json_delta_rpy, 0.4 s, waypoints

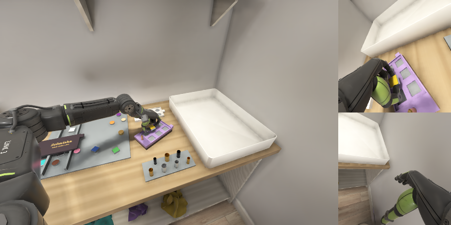R 379 -303 242, 0 0 -100, 100 0 0, 96, tips 15 -12 123, 21 106 124, 4 106 125, -13 107 122, -28 104 102. L 540 314 43, -1 0 -100, -91 41 1, 13, tips 17 -27 106, 18 -66 108, 7 -44 63, -10 -42 56, -22 -41 51. Base. Camera 101 33 545, 73 31 -61, 39 -92 0

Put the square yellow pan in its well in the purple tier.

{"right": {"position": {"x": 0.4, "y": -0.3, "z": -0.3}}, "left": {"position": {"x": 4.8, "y": -34.4, "z": -20.0}, "rotation": {"roll": 0.0, "pitch": 0.0, "yaw": 3.1}, "grip": 0.00, "thumb": {"thumb_x": 0.4, "thumb_y": -2.8, "thumb_z": -1.4}, "index": {"index_x": 0.3, "index_y": 4.6, "index_z": -2.0}, "middle": {"middle_x": 0.0, "middle_y": -0.5, "middle_z": -0.5}, "ring": {"ring_x": -1.0, "ring_y": -0.9, "ring_z": -0.9}, "little": {"little_x": 0.3, "little_y": -0.1, "little_z": -0.2}}, "base": {"forward": -0.1, "left": 0.1, "turn_left": 0.0}}
